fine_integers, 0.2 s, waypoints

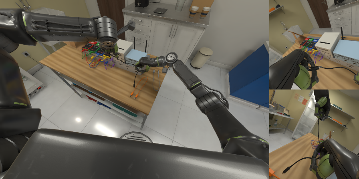R 541 41 150, -6 53 -85, 21 84 50, 0, tips 18 39 107, 20 51 109, 7 46 63, -10 43 56, -22 42 51. L 525 172 277, 16 -9 -98, -80 -60 -8, 0, tips 17 -36 106, 19 -55 108, 7 -45 63, -10 -43 56, -22 -42 51. Base. Head 7 57. Camera 94 9 603, 54 7 -84, 12 -99 0
54108,4091,15038,-2767,-29029,-8161,0,1788,3852,10673,1975,5111,10857,660,4550,6281,-987,4306,5553,-2184,4240,5051,52523,17237,27661,27885,-13989,2911,0,1664,-3600,10574,1921,-5469,10756,655,-4493,6279,-1018,-4304,5596,-2186,-4203,5076,0,0,0,1217,9914

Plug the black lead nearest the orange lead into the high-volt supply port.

54350,4251,15052,-3000,-28983,-8446,50,1874,5023,9993,2109,4100,10143,659,4548,6289,-1008,4334,5593,-2149,4249,5069,52878,17556,27169,28292,-12563,3241,0,2017,-5609,9276,2262,-3605,9388,656,-4495,6270,-1043,-4294,5611,-2148,-4203,5068,2,5,0,1217,9911
